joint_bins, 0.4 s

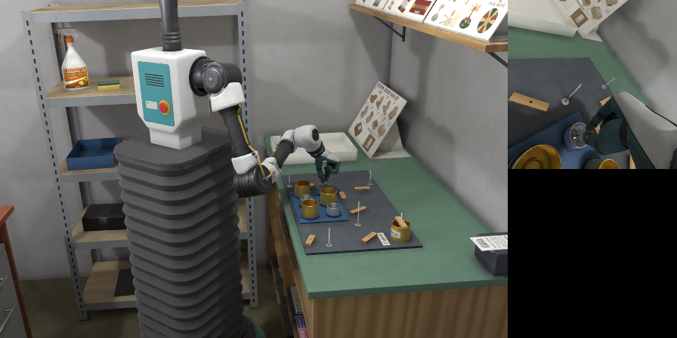R joints -10 21 116 4 -72 30, 394 -346 81, 0 0 -100, 94 -33 0, 0, tips 15 37 125, 16 53 126, 7 44 72, -10 40 65, -21 39 58. Torso joints 428. Base. Camera -1217 -1194 850, 75 55 -37, 58 -81 -3

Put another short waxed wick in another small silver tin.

128 128 128 128 128 128 13 128 125 128 127 134 128 128 128 129 128 128 129 128 128 129 128 128 128 128
